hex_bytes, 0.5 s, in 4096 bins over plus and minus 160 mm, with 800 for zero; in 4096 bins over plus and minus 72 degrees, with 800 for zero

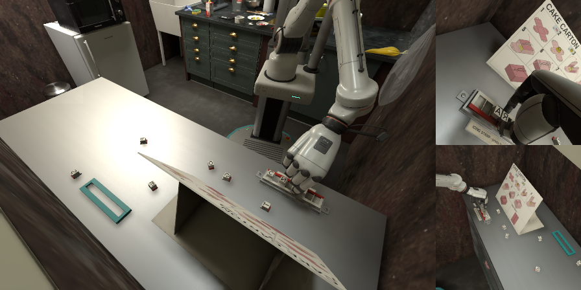R 251 539 349, -17 98 6, -60 -5 -80, 7, tips 22 47 177, 22 87 178, 9 64 89, -14 61 80, -31 59 72. Base. Camera 585, 0 72 69, 100 -1 0

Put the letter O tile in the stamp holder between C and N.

77E82566880F832890D217FD7798007F88918008017F48978067D287E7FE7E0876800800800
